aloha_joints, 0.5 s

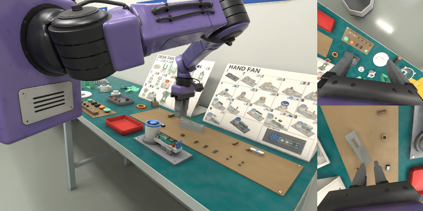R joints 113 41 48 87 88 78 125, 558 -269 59, -1 0 -100, -92 38 1, 25. L joints 151 40 39 89 -13 -109 63, 510 280 329, 0 0 -100, 0 100 0, 94. Torso joints 697. Base. Camera -196 -498 342, 87 38 -31, 42 -90 6
[2.633, 0.699, 0.685, 1.552, -0.230, -1.897, 1.101, 1.00, 1.966, 0.724, 0.830, 1.524, 1.537, 1.354, 2.190, 0.26, 0.697, 0.000, 0.000, 0.000]

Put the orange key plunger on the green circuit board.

[2.634, 0.699, 0.685, 1.553, -0.229, -1.898, 1.102, 1.00, 1.815, 0.541, 0.889, 1.173, 1.617, 1.376, 2.038, 0.26, 0.697, 0.000, 0.000, 0.000]
